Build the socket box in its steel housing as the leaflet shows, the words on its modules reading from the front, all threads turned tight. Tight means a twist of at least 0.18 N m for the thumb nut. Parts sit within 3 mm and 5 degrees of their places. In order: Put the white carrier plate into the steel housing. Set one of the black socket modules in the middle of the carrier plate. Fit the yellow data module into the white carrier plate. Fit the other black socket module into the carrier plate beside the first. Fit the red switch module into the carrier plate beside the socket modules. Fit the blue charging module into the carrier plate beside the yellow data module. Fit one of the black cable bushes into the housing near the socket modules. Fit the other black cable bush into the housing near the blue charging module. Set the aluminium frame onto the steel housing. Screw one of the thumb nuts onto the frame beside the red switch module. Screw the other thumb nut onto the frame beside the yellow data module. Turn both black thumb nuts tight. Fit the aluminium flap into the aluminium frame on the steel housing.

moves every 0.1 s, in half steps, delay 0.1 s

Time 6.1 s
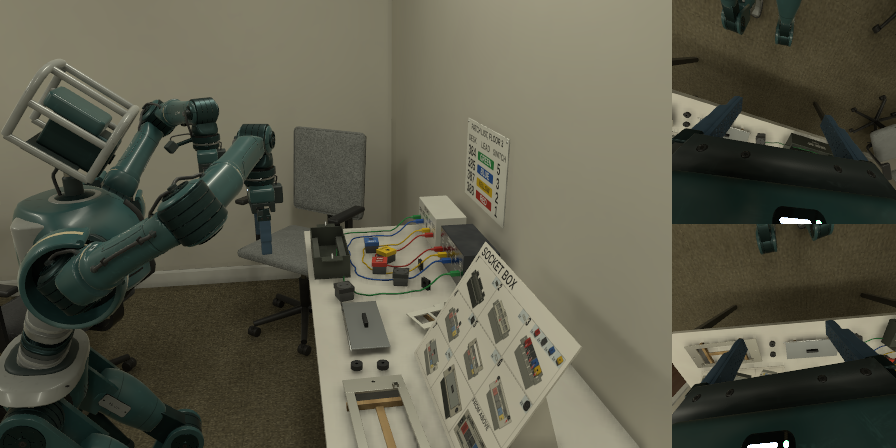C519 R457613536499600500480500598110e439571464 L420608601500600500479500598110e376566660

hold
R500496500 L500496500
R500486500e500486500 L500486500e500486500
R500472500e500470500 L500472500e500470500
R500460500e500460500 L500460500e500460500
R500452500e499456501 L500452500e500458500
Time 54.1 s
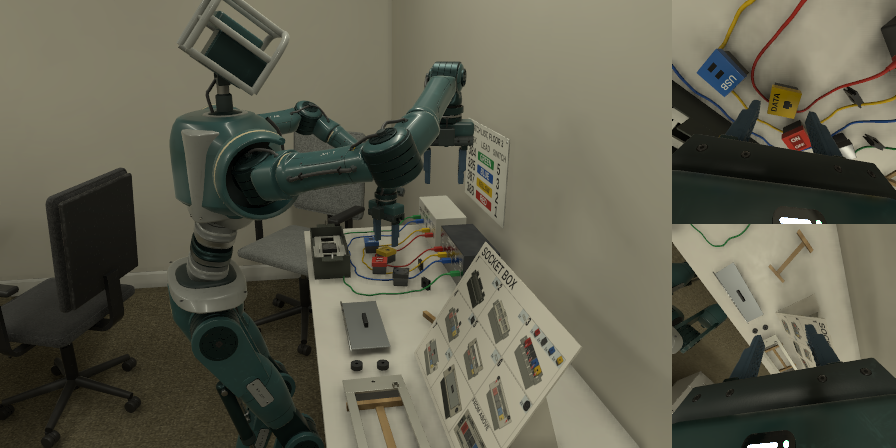C519 R554588549500600500599500486058e519558487 L535671668500600500562500422064e478577694

L501526499
hold
hold
L500498500500500500460
L500500500500500500460
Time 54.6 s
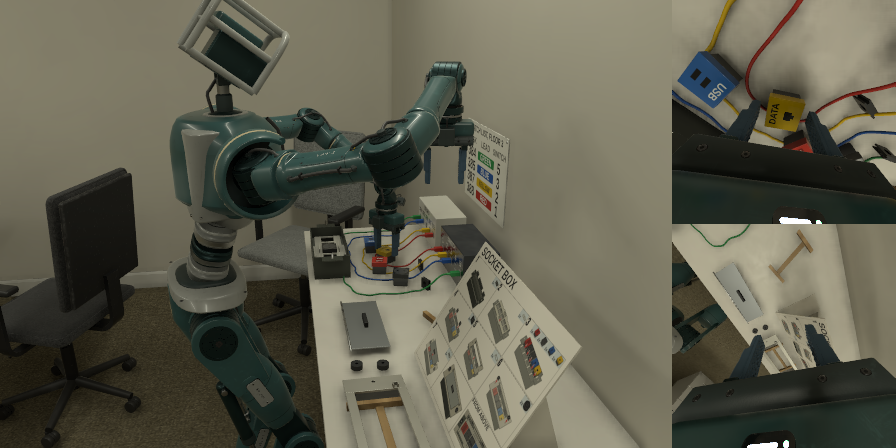C519 R554588549500600500599500486058e519558487 L535676668499600499562500421064e479580693

L500500500500500500460
L500500500500500500460
L500500500500500500460
L500500500500498500490
L500500500500498500490
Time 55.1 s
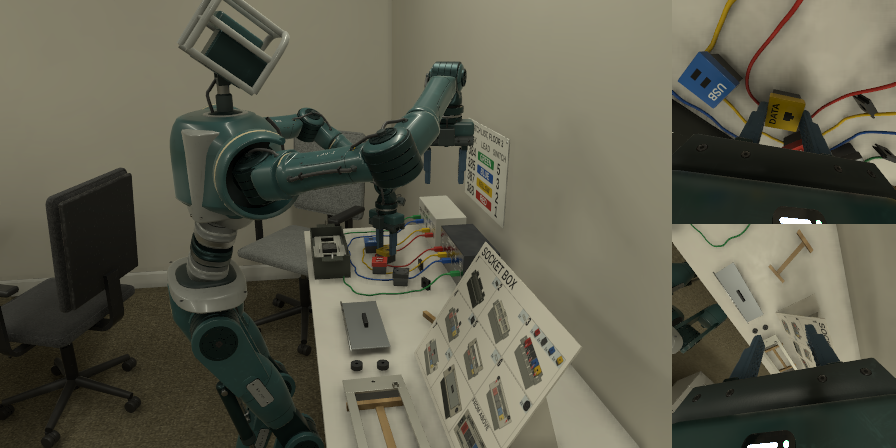C519 R554588549500600500599500486058e519558487 L535676668499600499562500422044e479580693

L500500500500500500490
hold
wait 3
L499466501
L497432500
L487414493500502500500
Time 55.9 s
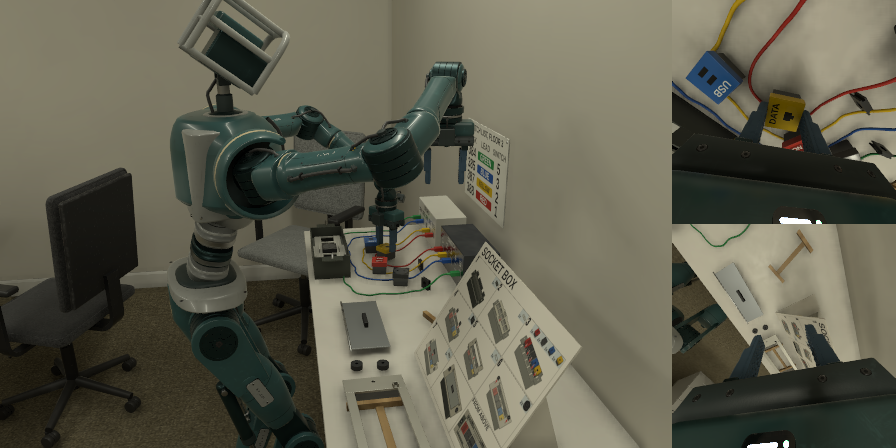C519 R554588549500600500599500486058e519558487 L535671668500600499562500422044e478578694

L475416489500508500500
L470438487500530500500
L470464487501554501500
L469480486501566501500e483480511
L463484483500568500500e483482511
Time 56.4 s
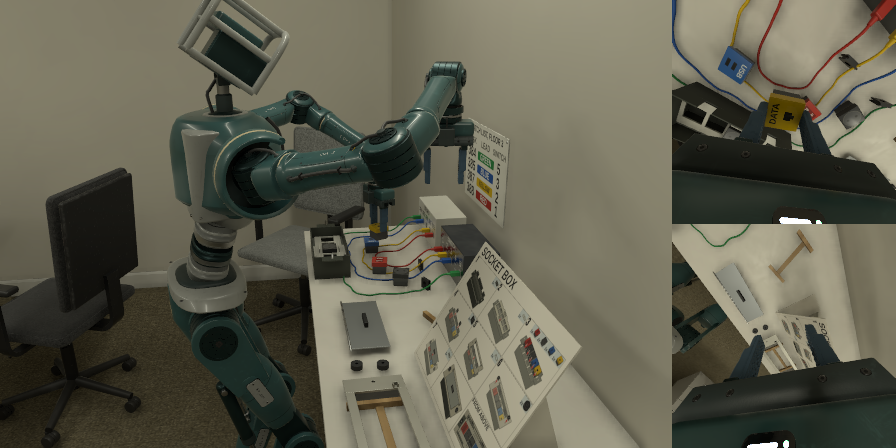C519 R554588549500600500599500486058e519558487 L528654664500600500531500405044e471566700

L459492481500568500500e480488514
L456496481500568500500e482492513
L453498479500566500500
L453498479500566500500
L453500479499568501500
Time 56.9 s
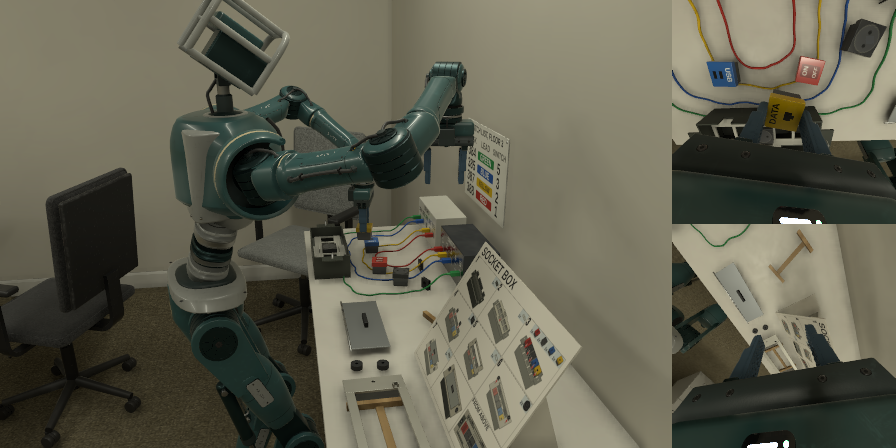C519 R554588549500600500599500486058e519558487 L517653659500600500475500403044e467564702

L453500479499568501500
L455500477500566500500
L453500479500566500500e491494506
L453500479501566501500e496488501
L453500479500568500500
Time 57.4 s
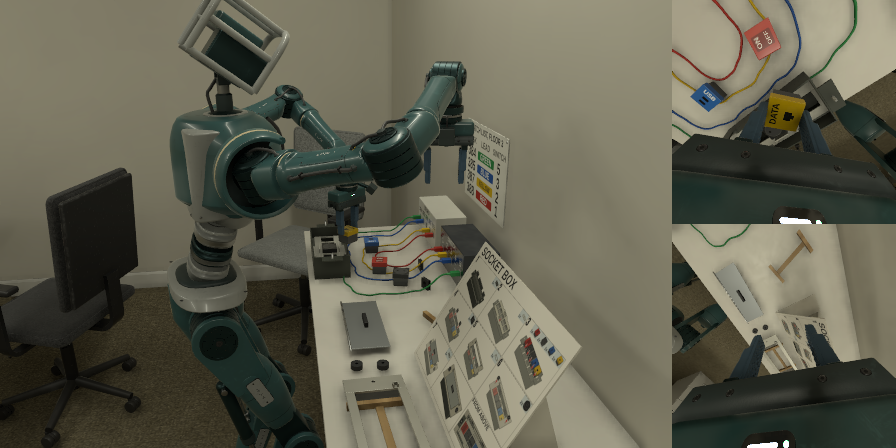C519 R554587549500600500599500486058e519558487 L503653653500600500418500443044e464562705

L453500479500566500500
L455502480500564500500
L465508484500552500500
L475514489499538501500
L487510493499520501500
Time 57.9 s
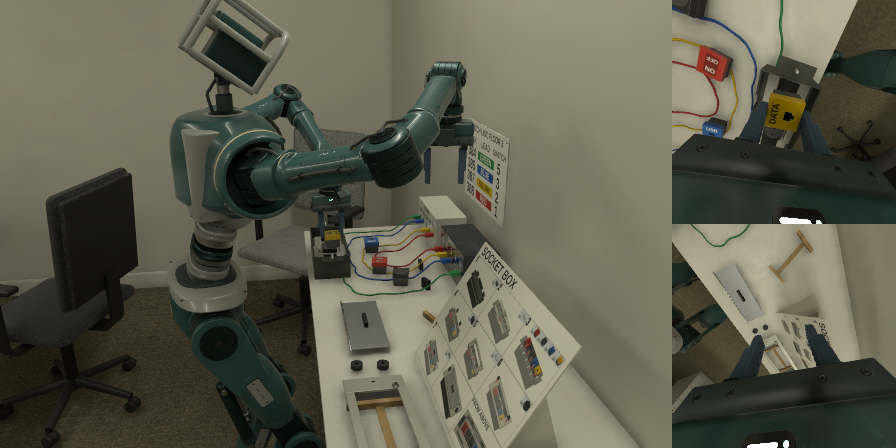C519 R554588549500600500599500486058e519558487 L493654648500600500401500489044e462563705

hold
hold
hold
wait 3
L503528500
L506554500e513550499
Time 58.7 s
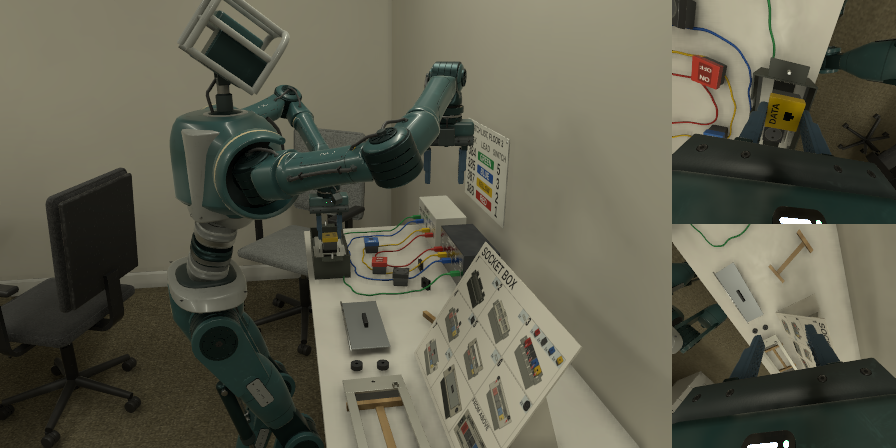C519 R554587549500600500599500486058e519558487 L493657647500600500400500495044e464565705

L503556500e508560500
L500544500e503540503
L500536500e504528499
L500532500
L500534500
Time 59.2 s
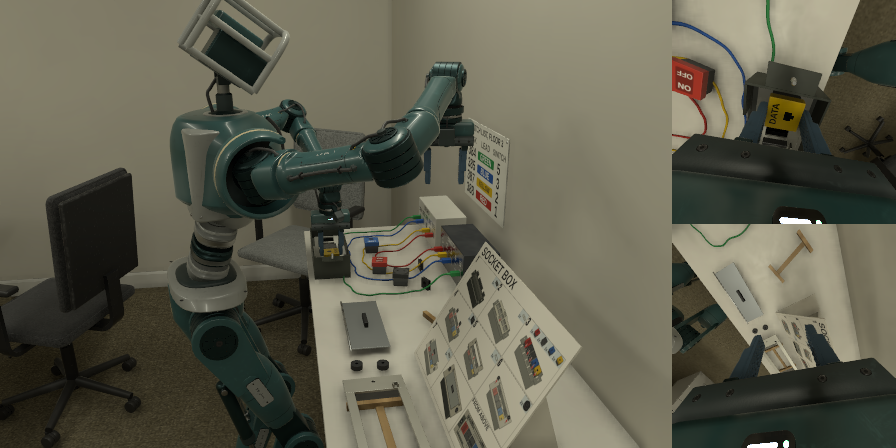C519 R554588549500600500599500486058e519558487 L493669647500600500400500495044e465576705

L501534499
L500520500
L500508500
hold
hold
L500508500500500500511
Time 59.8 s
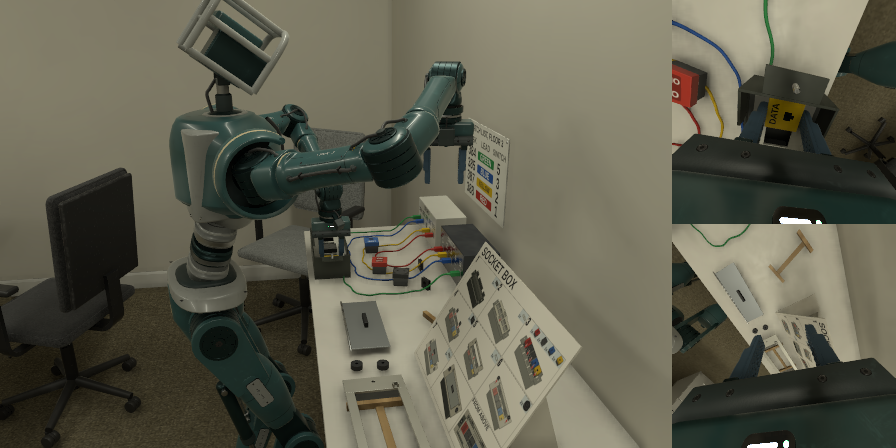C519 R554588549500600500599500486058e519558487 L493673647500600500400500495044e466578704

hold
L500504500
hold
hold
hold
L500464500
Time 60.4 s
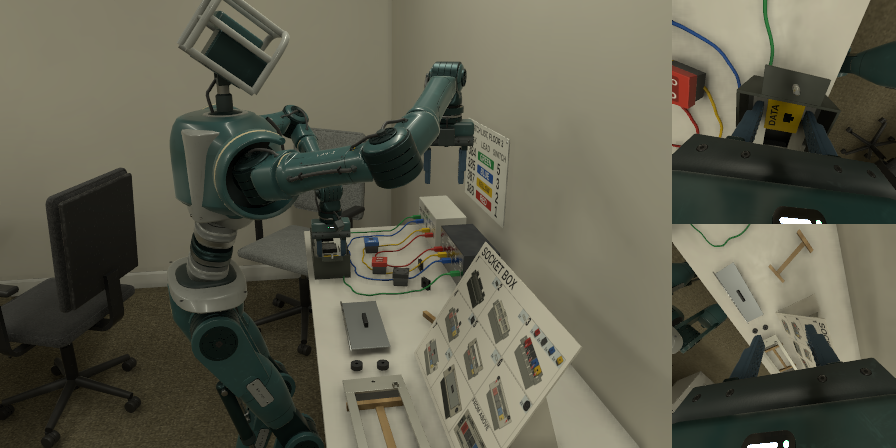C519 R554588549500600500599500486058e519558487 L493674647500600500400500495055e467579704

L504428499500498500509
L526422492501482499500e500452500
L548438480500464500500
L574464469500446500500
L589488465500432500500
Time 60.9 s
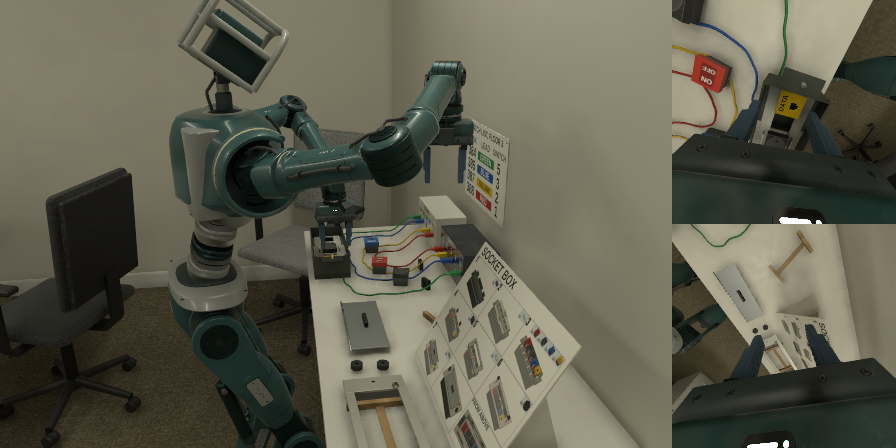C519 R554587549500600500599500486058e519557487 L498659645500600500402500481064e467570704

L596498461500426500500
L596500461500428500500e555512445
L596500461500428500500e556508437
L596500461499428499500
L595502462499428499500
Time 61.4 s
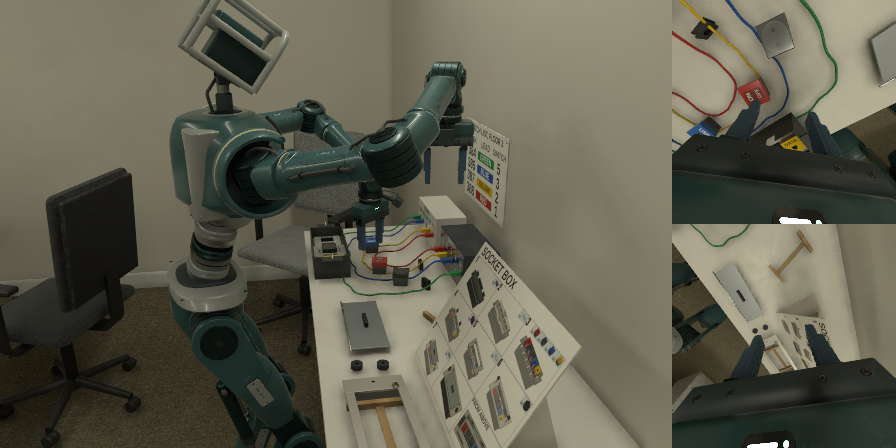C519 R554588549500600500599500486058e519558487 L524658636499600501435500424064e482573689

L586510465500432500500
L561530476501454499500
L533548487500478497500
L511536497500492497500
L503514503
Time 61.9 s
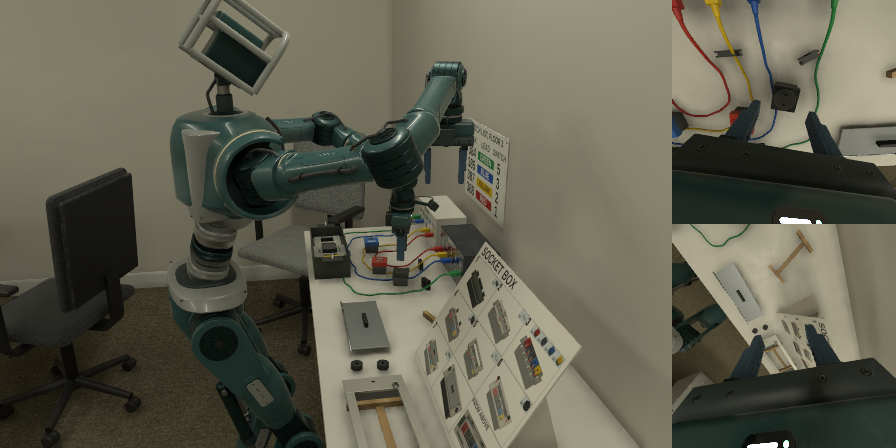C519 R554588549500600500599500486058e519558487 L543664628500600500480500402064e492581674

hold
L500500500
hold
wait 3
L494522500499498501500
L490546499499498504500
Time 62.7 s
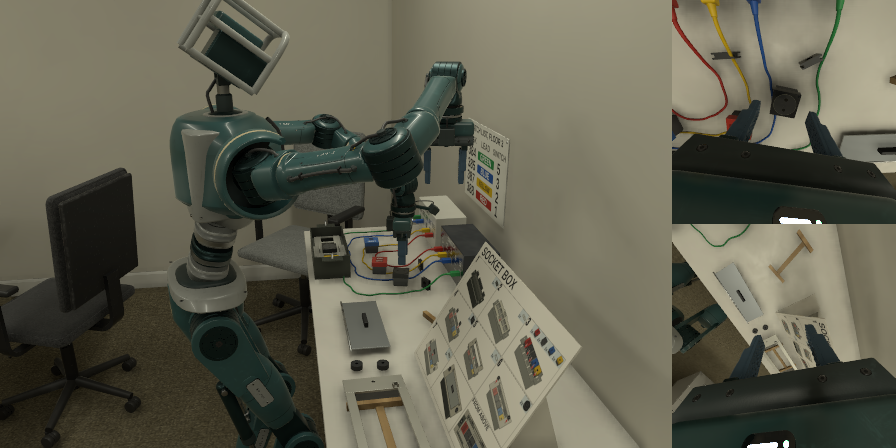C519 R554588549500600500599500486058e519558487 L543665628501600500480500402064e492582674

L493554499
L499544499
L499526501
hold
L500500500
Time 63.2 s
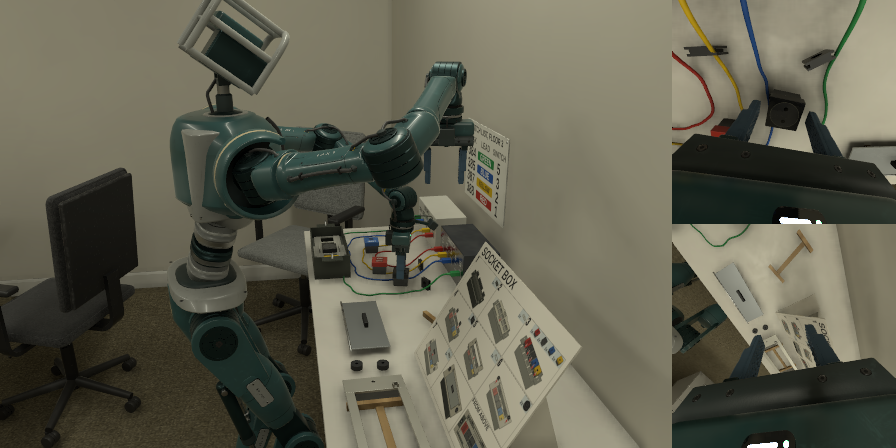C519 R554588549500600500599500486058e519558487 L542676628499600500480500402064e492588672

L500500500500498500460
L500500500500498500460
L500500500500500500460
L500500500500500500460
L500500500500500500460
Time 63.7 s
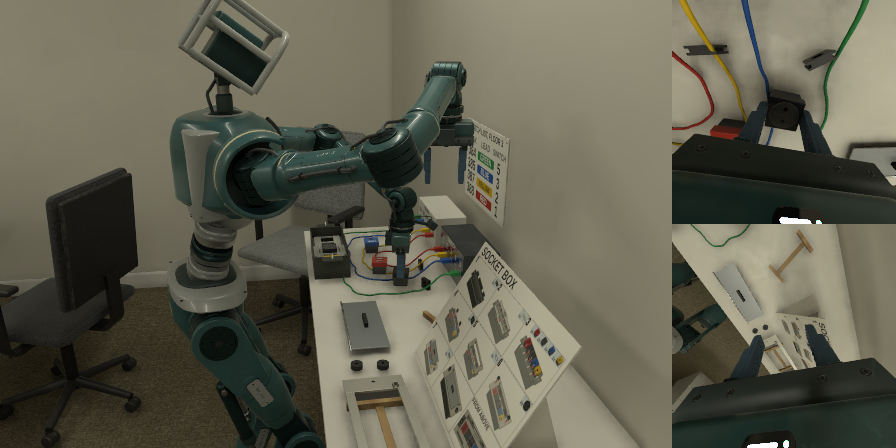C519 R554588549500600500599500486058e519558487 L542676628499600500481500402044e492588672

L500500500500500500490
L500500500500500500490
L500500500500500500490
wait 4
L500466500
L497432503
L490414513
L477414525500506500500
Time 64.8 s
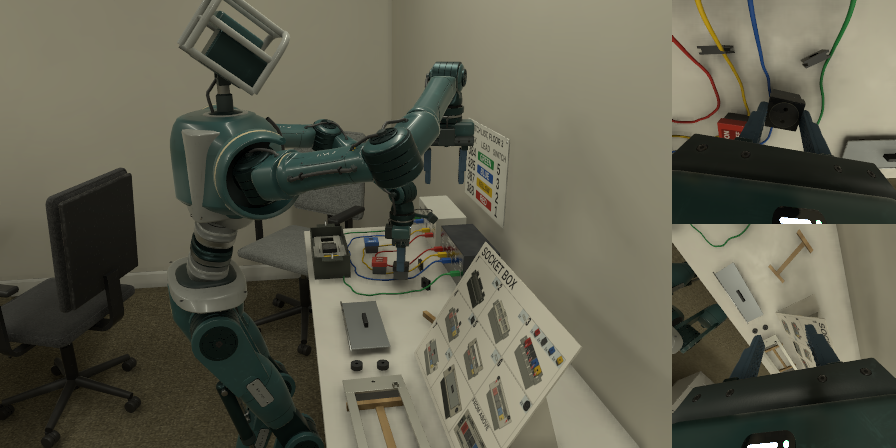C519 R554588549500600500599500486058e519558487 L541666628499600500481500402044e491581676

L460430545500528500500
L446454562500550500500e454460570
L437478570500556500500e444472572
L500500500500500500500
hold
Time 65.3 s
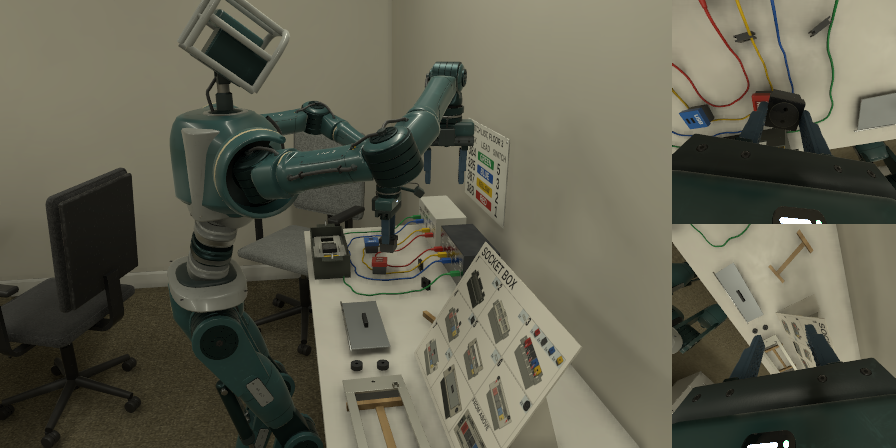C519 R554588549500600500599500486058e519558487 L534654637499600500463500407044e484573686

L499498501
hold
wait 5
R499508501 L500510500
R499516501e500516500 L500518500e500518500
R500520500e500522500 L499518501e499522501
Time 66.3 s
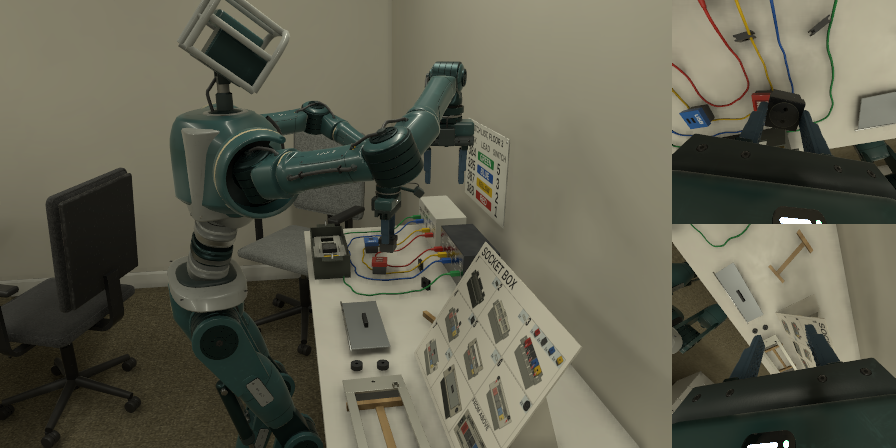C519 R554588549500600500599500486058e519558487 L534654637499600500462500407044e484574686

hold
hold
hold
hold
hold
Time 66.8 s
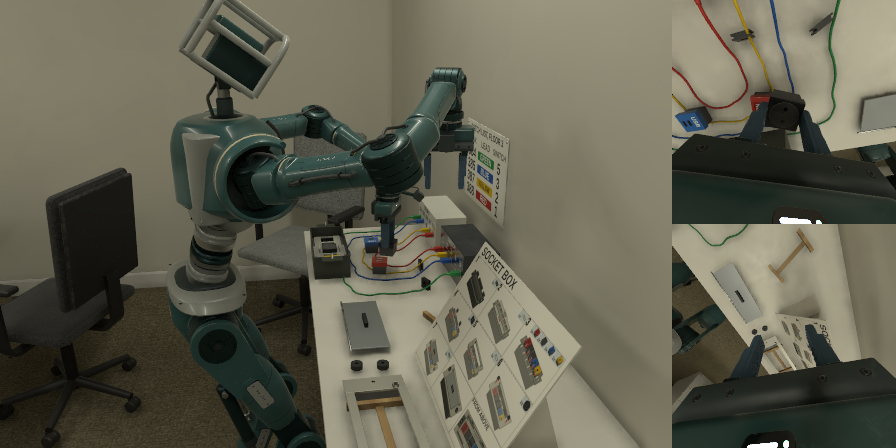C519 R554590549500600500599500486058e519561487 L534657637500600500462500407044e484576687

R500524500500502500500 L487486515500510500500
R500548500500504500500 L470474532500522500500
R499556501500506500500 L453478552500536500500
R500548500500506500500 L442492566500546500500
R500526500 L436500572500548500500
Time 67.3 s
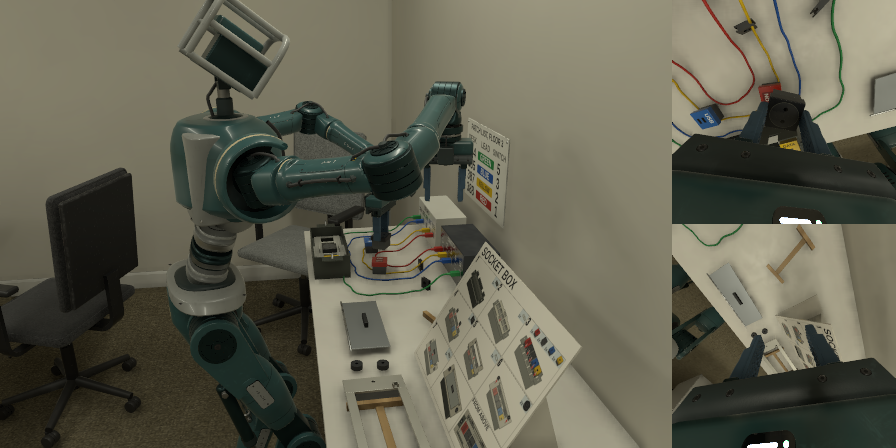C519 R554600549500600500598500482058e519565485 L526653646500600500444500417044e475573697

R500508500 L433500572500550500500
L435500573501550501500
L436500572501550501500e421492548
L436500572500550500500e413492543
L436500572500550500500
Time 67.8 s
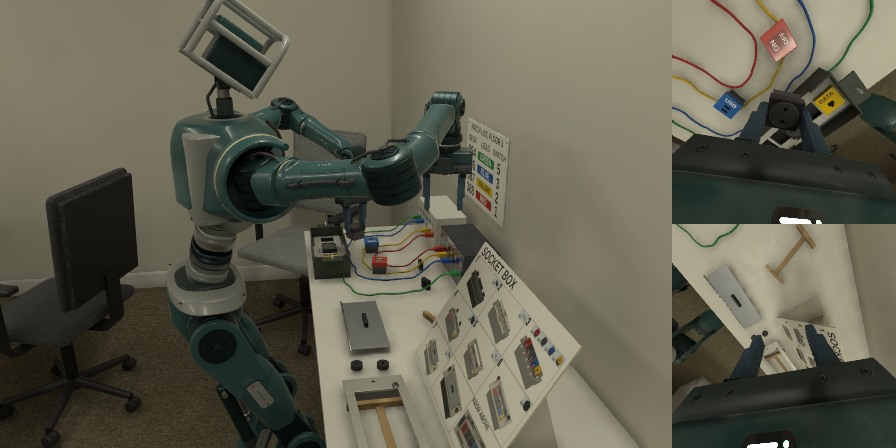C519 R554602549500600500598500481058e519565485 L510653663500600500415500447044e457573710

L436500572501550501500
L439500569501548501500
L452506553500538500500
L466514537500528500500
L483510520501514501500
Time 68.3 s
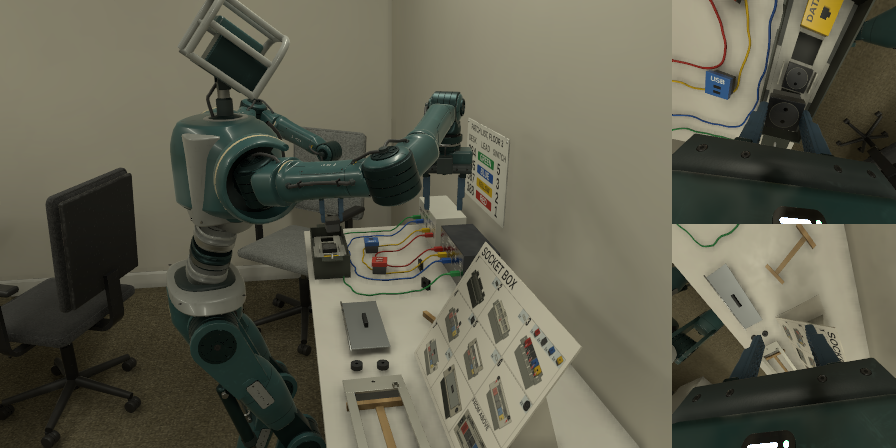C519 R554602549500600500598500482058e519565485 L493654681500600500401500488044e433574718

L494504506501504501500
L500500500
hold
hold
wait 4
L500526497
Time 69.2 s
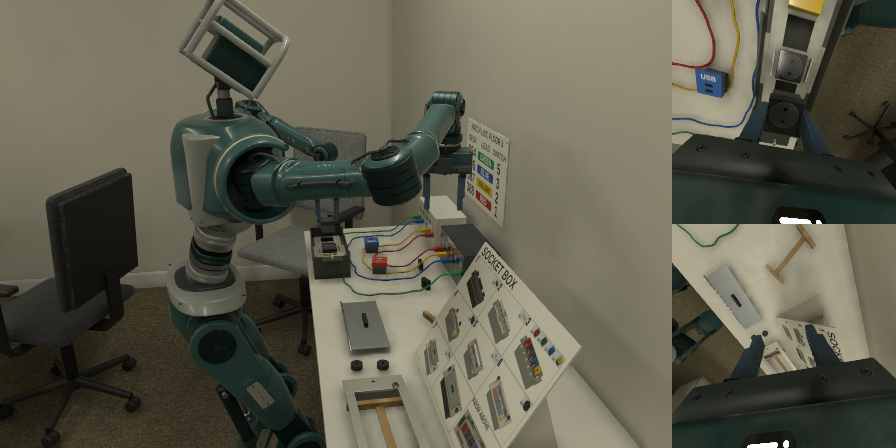C519 R554602549500600500598500482058e519565485 L491655683500600500400500494044e430575718

L499552496e518508499
L500554497501498499500
L501542499
L499536499500500500500
L500530500
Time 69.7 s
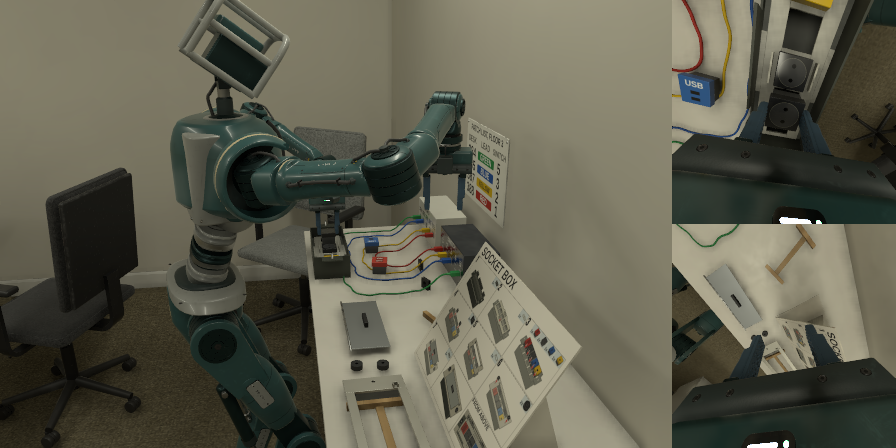C519 R554602549500600500598500482058e519565485 L491665683500600501400500494044e434577718

L500532497
L500534497
L500522497
hold
hold
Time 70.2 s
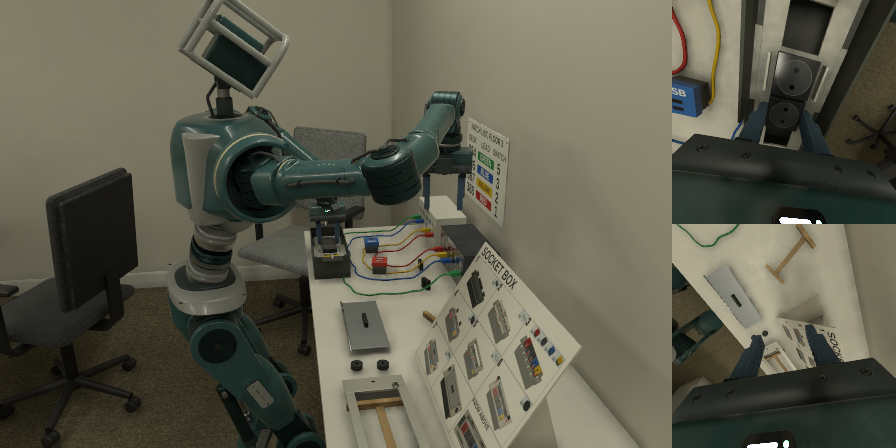C519 R554602549500600500598500482058e519565485 L491673683500600501400500494044e437580717

L499506499499500499511
hold
hold
hold
hold
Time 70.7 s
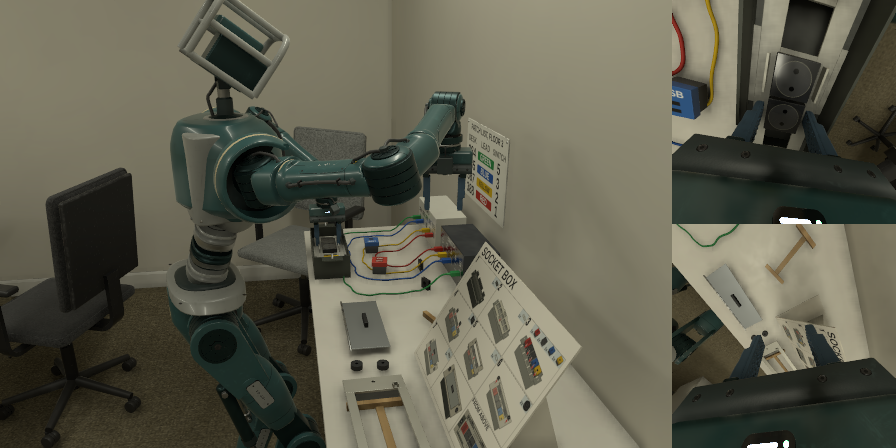C519 R554602549500600500598500481058e519565485 L490674683500600501400500494055e437581717

hold
hold
L500468500
L503436497500498500509
L516428487501490501500
L528438475501476501500e525476494
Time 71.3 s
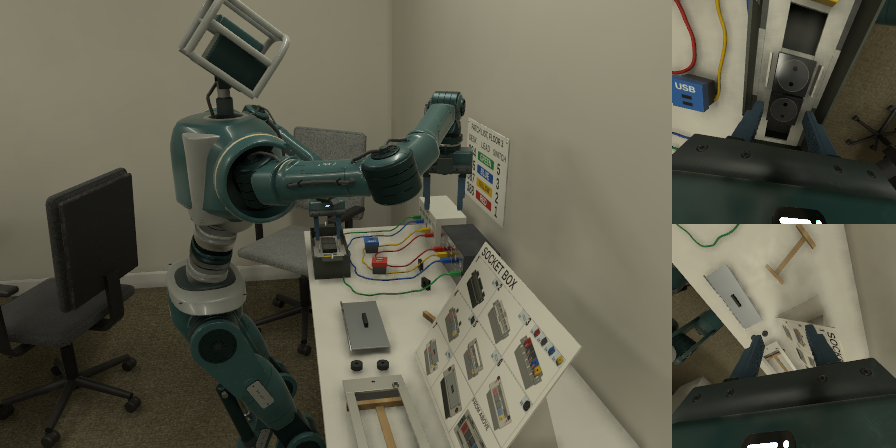C519 R554602549500600500598500482058e519565485 L491665682500600501400501492059e435577717

L544460462499458501500e552478488
L554480452499442501500
L563494447500436500500
L564500442499434499500
L565500441499432499500
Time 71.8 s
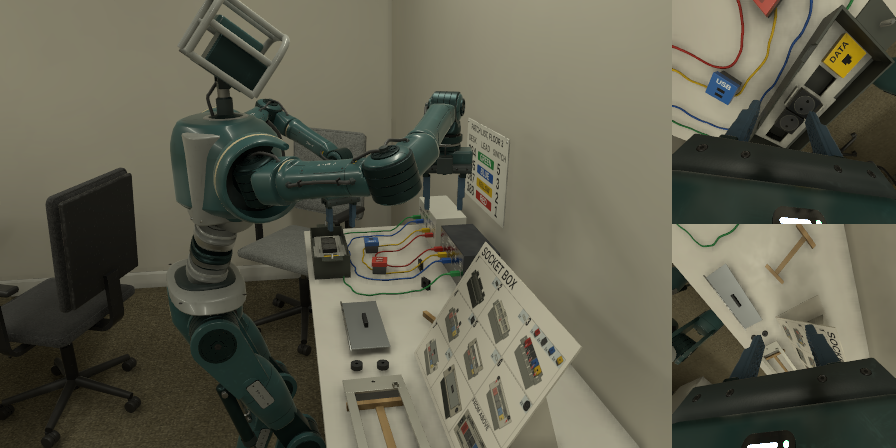C519 R554602549500600500598500482058e519565485 L505657670499600501415500448064e453575712

L565500444499434499500
L564500442499436499500e570500457
Re500500500 L565500444500436500500
L563502447500434500500e564508451
L554510452499440499500e551520458
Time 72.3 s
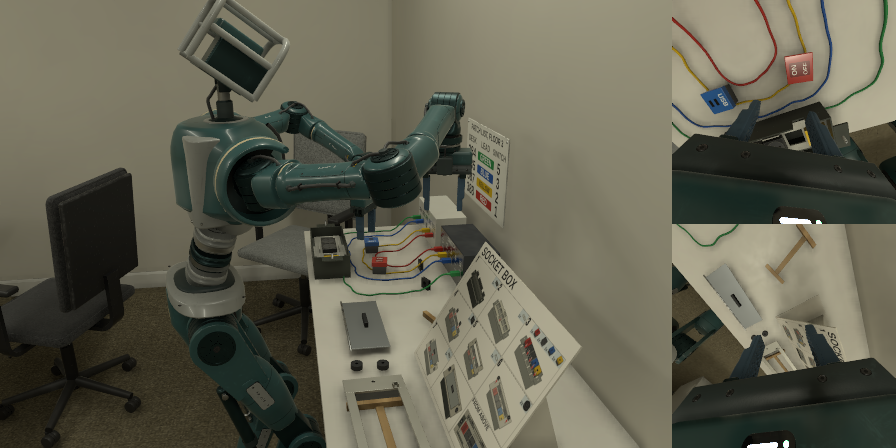C519 R554602549500600500598500482058e519566485 L521657657499600500456500410064e469575702

L534534469499462499500e536526468
L520546483499484499500
L507532493
L501510499
hold
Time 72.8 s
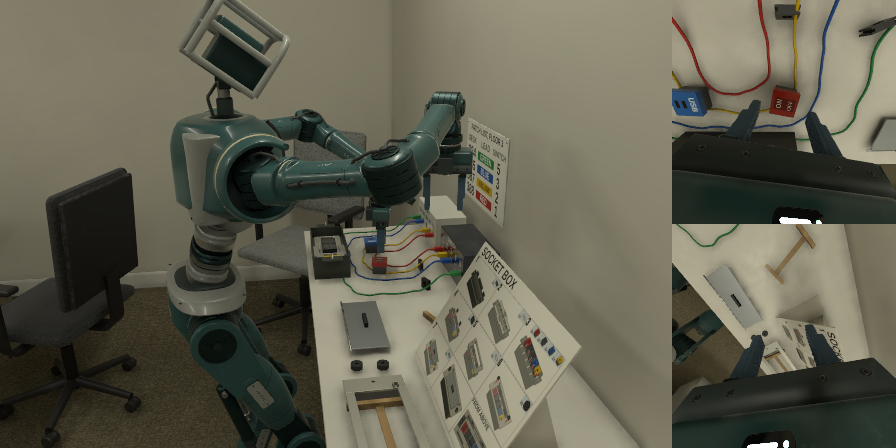C519 R554602549500600500598500481058e519565485 L530665649500600499485499401064e478581694

hold
hold
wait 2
L494524500501500501500
L489548500501498501500
L492554500501498501500
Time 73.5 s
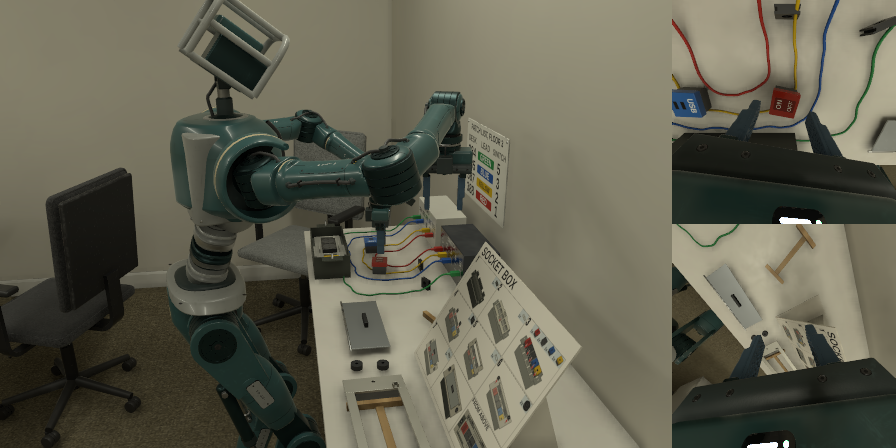C519 R554602549500600500598500482058e519565485 L529668649500600500485500401064e478583694

L497546500
L499528499
hold
hold
L500500500500500500460
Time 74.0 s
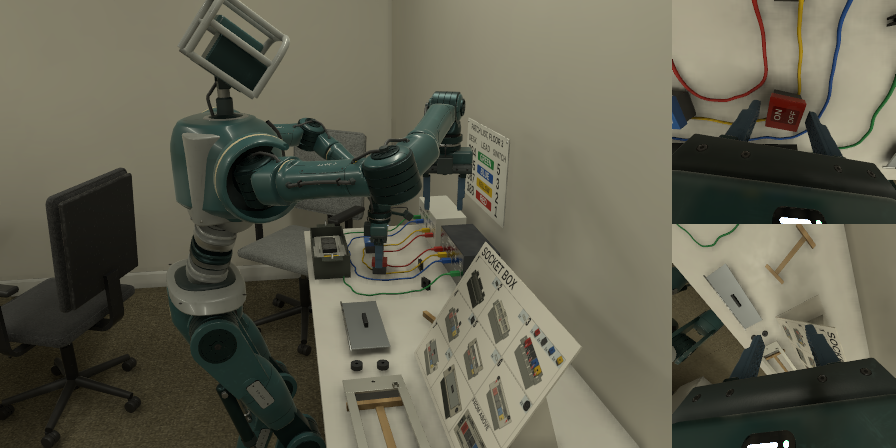C519 R554602549500600500598500482058e519565485 L528676649499600500486500401064e479587692

L500500500500500500460
L500500500500500500460
L500500500500500500460
L500500500500500500460
L500500500500500500490
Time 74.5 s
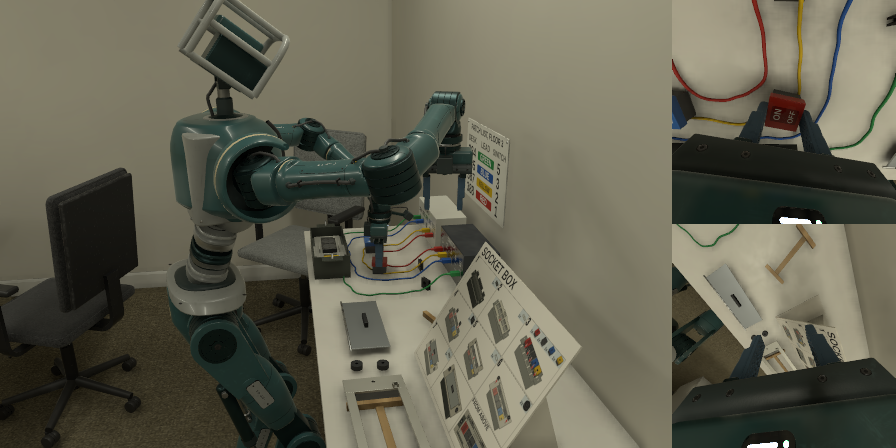C519 R554602549500600500598500481058e519565485 L528676649499600500486500401044e479587692

L500500500500500500490
L500500500500500500490
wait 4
L499466501
L497434503
L491414511
L481414524500504500500
L470430538500528500500
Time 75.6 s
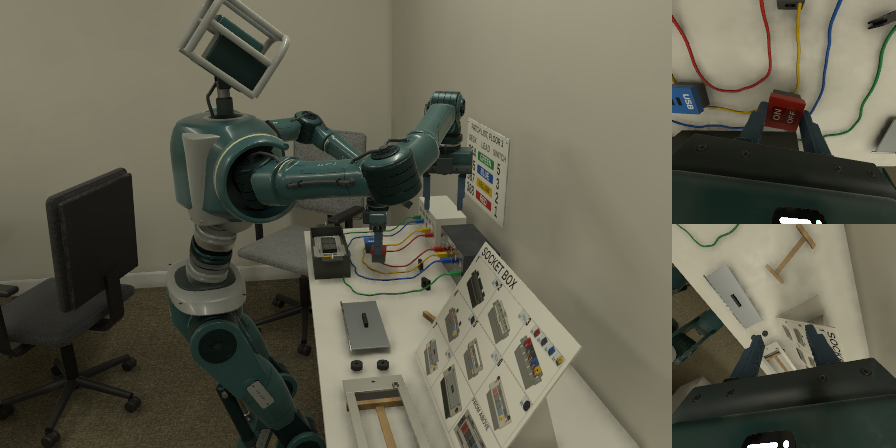C519 R554602549500600500598500481058e519565485 L527664650500600500486500401044e477581696

L459454552501552501500e450468541
L450476563501562501500e436476546
L442490572500566500500e426486548
L437498576500566500500
L437500579500566500500
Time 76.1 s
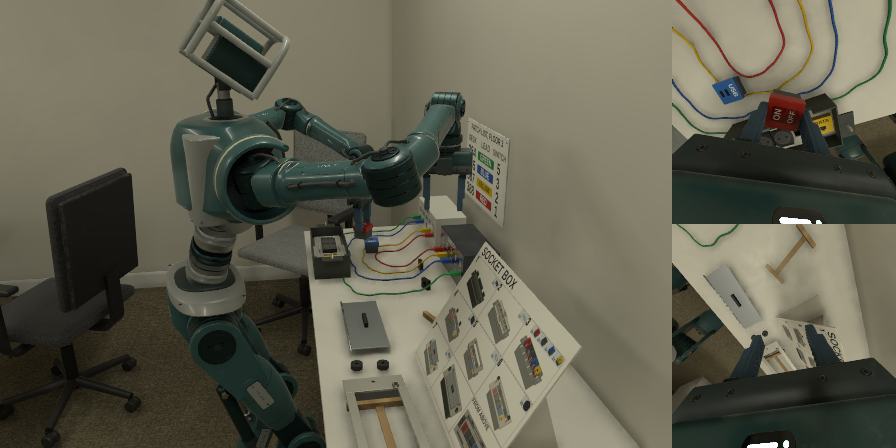C519 R554602549500600500598500482058e519565485 L514653666500600500439500421044e456573710

L437502579501568501500
L434500579501568501500
L434500579500566500500
L439500575500562500500
L452508562500552500500
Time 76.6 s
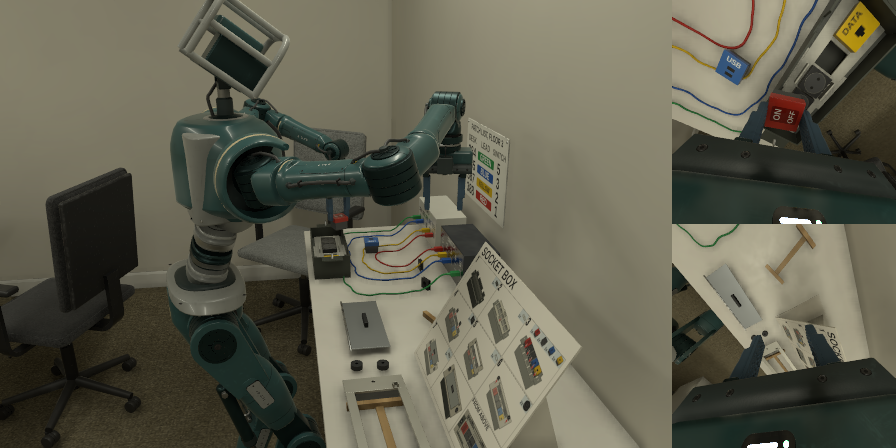C519 R554602549500600500598500481058e519565485 L496653688501600500404501471044e429575718

L466514542500536500500
L483510523501520501500
hold
L500500500
hold
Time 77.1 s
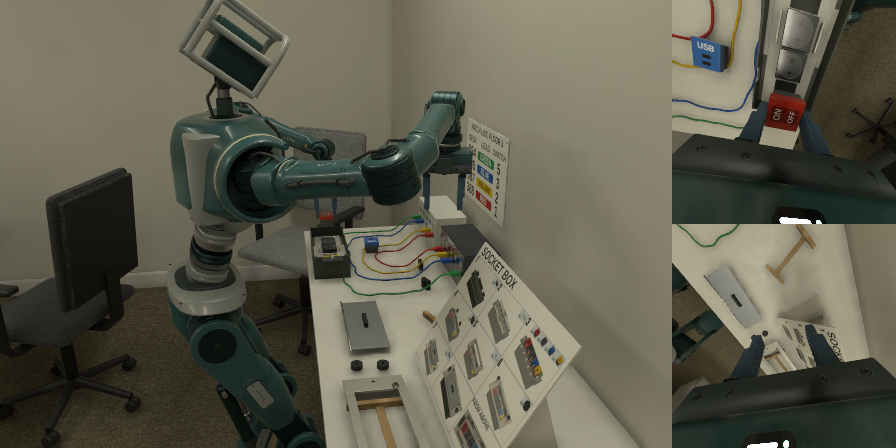C519 R554602549500600500598500481058e519565485 L490655695500600500400500494044e423576719

hold
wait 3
L501528499
L503554497497500500500e521506499
L503556497
L501544499
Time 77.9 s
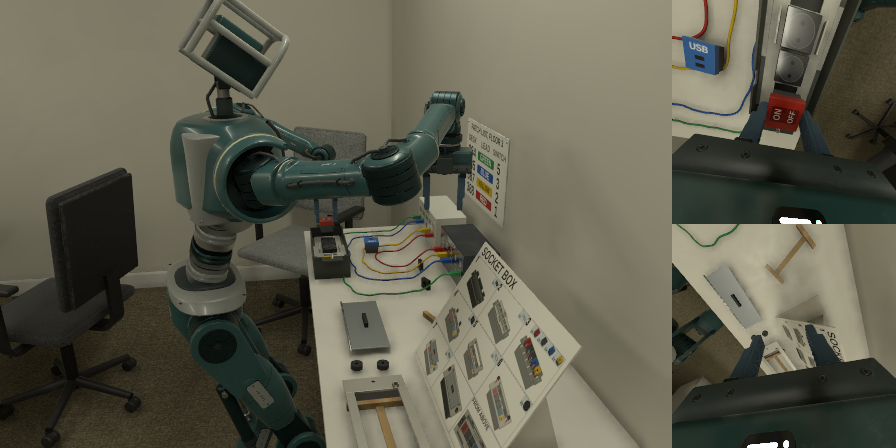C519 R554602549500600500598500482058e519565485 L490662695500600499400500494044e426577718

L499536499
L500532500
L501534499
L501534499
L501520499
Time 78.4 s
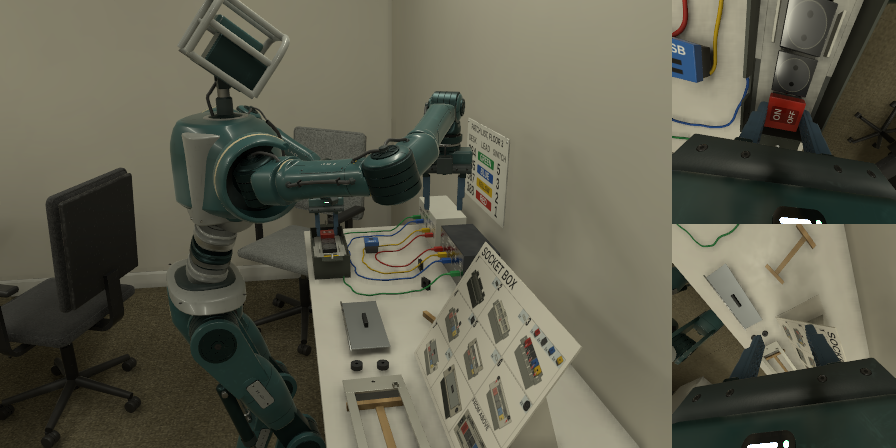C519 R554602549500600500598500482058e519565485 L490671695500600499400500494044e429580718

L500508500
hold
hold
L500508500500500500511
hold
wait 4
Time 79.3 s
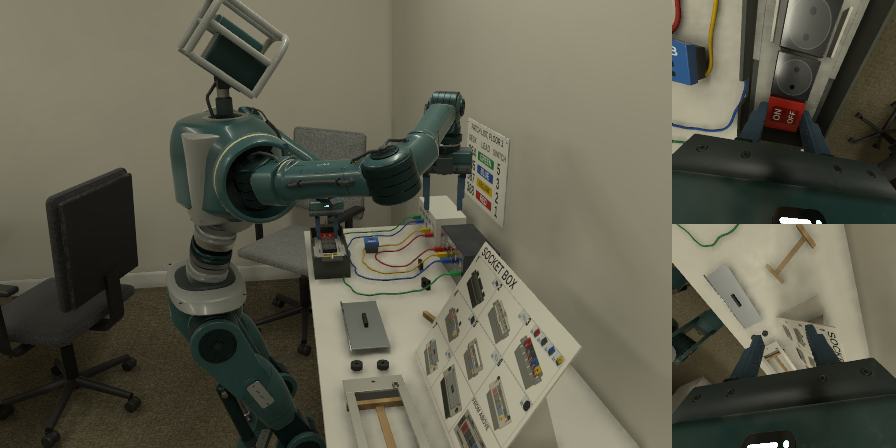C519 R554602549500600500598500481058e519565485 L490673695500600499400500494045e430580718

hold
hold
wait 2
L500466500
L503432500500498500509
L517426497500484500500
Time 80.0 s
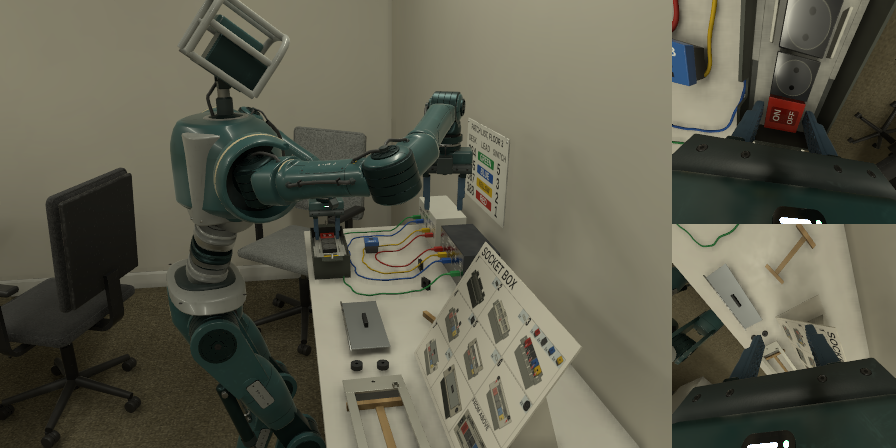C519 R554602549500600500598500481058e519565485 L490669695500600500400500493056e428579718

L531442495500466500500e514478497
L544462493500448500500
L550482493500436500500
L552494490500432500500
L557498489500430500500
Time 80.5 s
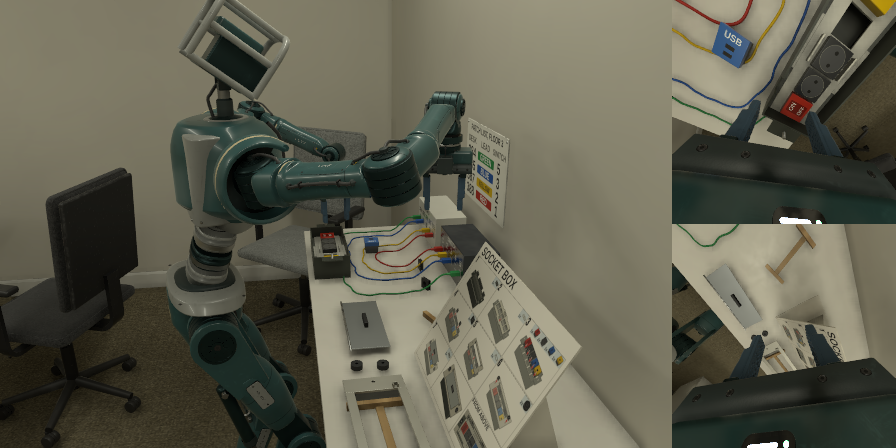C519 R554602549500600500598500482058e519565485 L500658693500600500412500452064e437576717

L557500489500430500500
L557500489500430500500e557496483
L558500490500428500500e557494481
L558502490499428499500
L552506490499430499500
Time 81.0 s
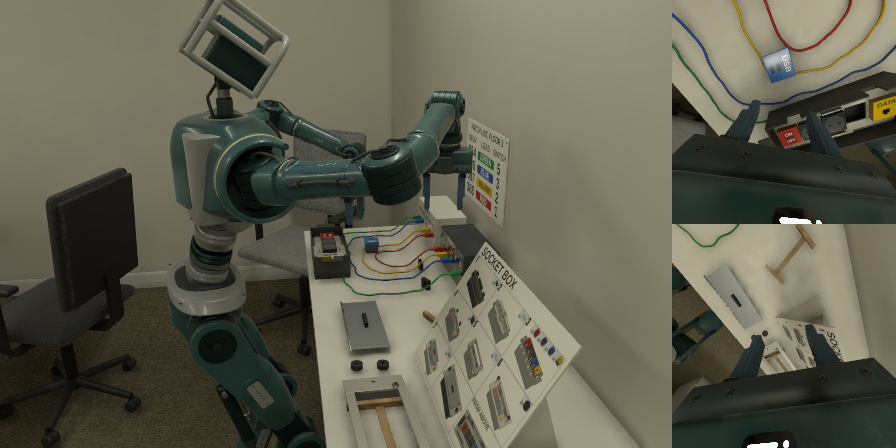C519 R554602549500600500598500482058e519565485 L515657691500600500455500411064e449575713

L548512492500434500500
L535530493500456500500
L521544496500478500500
L510532499
L503512500
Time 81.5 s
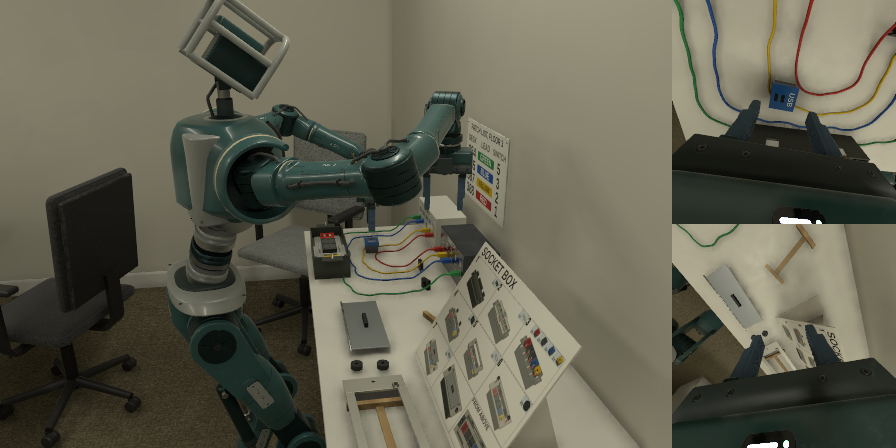C519 R554602549500600500598500481058e519565485 L526665689500600500502500400064e461580708

hold
hold
hold
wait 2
L497522500
L496544501
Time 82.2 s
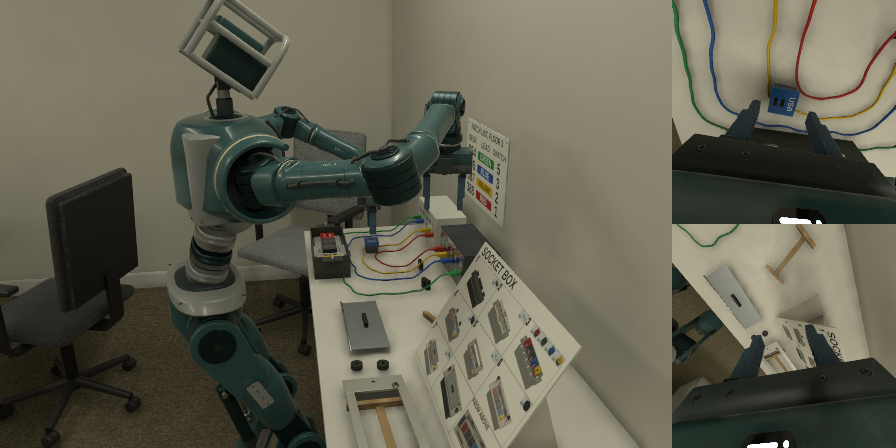C519 R554602549500600500598500482058e519565485 L526665689500600500501500400064e461580708

L496552501
L499544501
L500526500
hold
L500500500
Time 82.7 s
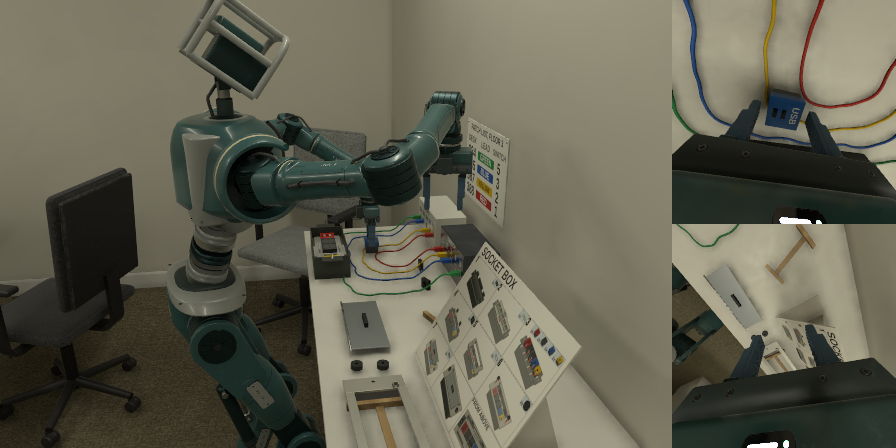C519 R554602549500600500598500482058e519565485 L525676689500600500501500400064e462585707

L500500500500500500460
L500500500500500500460
L500500500500500500460
L500500500500500500460
L500500500500500500460
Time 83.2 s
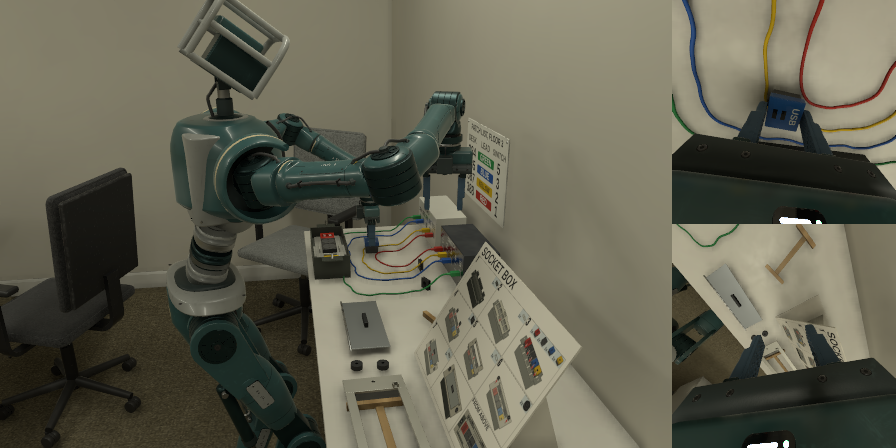C519 R554602549500600500598500482058e519565485 L525676689500600500501500400045e462585707

L500500500500500500490
L500500500500500500490
L500500500500500500490
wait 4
L500466500
L496434499e486462511
L489416491e479452515
L477416483500496500500e474458514
